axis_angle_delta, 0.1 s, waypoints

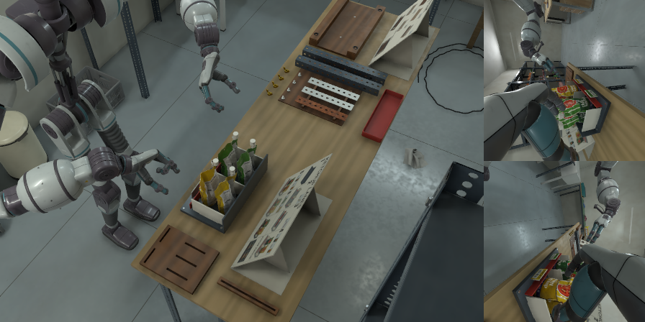R 535 -150 155, 72 12 -68, -17 99 -1, 45, tips 21 13 153, 21 102 155, 9 54 93. L 536 233 204, 81 -6 -58, 8 100 0, 89, tips 21 -3 153, 30 -113 154, 6 -113 154. Base. Camera 1216 -812 1499, -30 51 -81, 87 50 -1

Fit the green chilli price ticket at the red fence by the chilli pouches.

done
